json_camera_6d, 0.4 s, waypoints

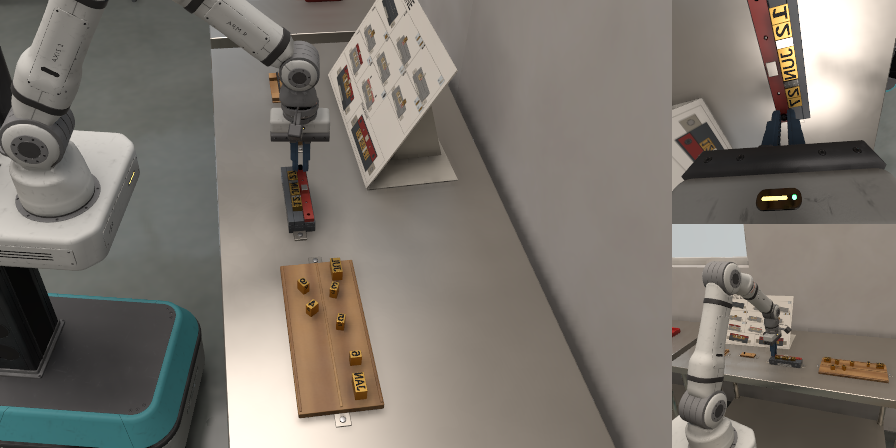R -70 -119 1424, -3 71 70, -100 0 -4, 9. Base. Camera 955, 3 -72 -70
{"arm": {"position": [-0.070, -0.119, 1.424], "rotation": [0.034, 0.699, -0.714, -0.999, 0.004, -0.043], "gripper": 0.009}, "base": [0.000, 0.000, 0.000]}

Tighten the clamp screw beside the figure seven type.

{"arm": {"position": [-0.070, -0.119, 1.423], "rotation": [-0.742, 0.454, -0.494, -0.670, -0.530, 0.519], "gripper": 0.000}, "base": [0.000, 0.000, 0.000]}
